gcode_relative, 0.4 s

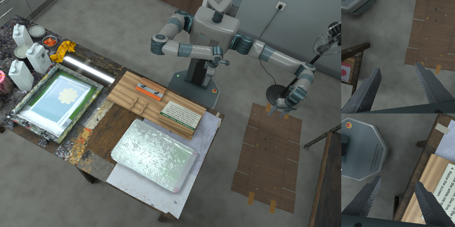R 386 96 198, 0 0 -100, 99 15 0, 70. L 428 600 185, 1 -3 -100, -35 94 -3, 70. Base. Camera 1447 122 1579, -46 -9 -88, -39 91 11

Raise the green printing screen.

T1 G91 G1 X-0.3 Y0.8 Z36.9
T2 G91 G1 X-0.5 Y0.0 Z37.0
